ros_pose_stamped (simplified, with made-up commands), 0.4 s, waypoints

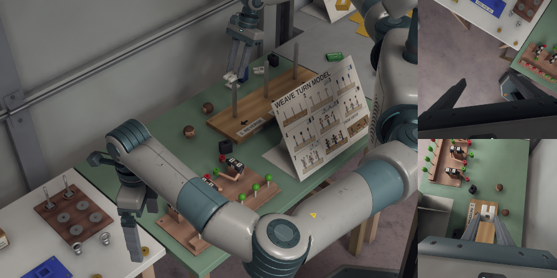R 550 -444 216, 21 28 -94, 80 -60 0, 40. L 628 427 380, 0 0 -100, 0 -100 0, 128. Base. Camera 304 1227 1357, 16 -74 -65, -98 -17 -5
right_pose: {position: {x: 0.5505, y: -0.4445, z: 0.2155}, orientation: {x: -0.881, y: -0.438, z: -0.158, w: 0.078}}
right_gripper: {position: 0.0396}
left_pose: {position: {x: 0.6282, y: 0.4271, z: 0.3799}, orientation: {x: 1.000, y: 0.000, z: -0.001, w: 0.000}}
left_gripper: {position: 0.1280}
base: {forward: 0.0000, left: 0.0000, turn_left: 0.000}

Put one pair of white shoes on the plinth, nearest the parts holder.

right_pose: {position: {x: 0.5500, y: -0.4419, z: 0.0980}, orientation: {x: -0.882, y: -0.438, z: -0.153, w: 0.077}}
right_gripper: {position: 0.0305}
left_pose: {position: {x: 0.6283, y: 0.4270, z: 0.3798}, orientation: {x: 1.000, y: 0.000, z: -0.001, w: 0.000}}
base: {forward: 0.0001, left: 0.0001, turn_left: 0.001}
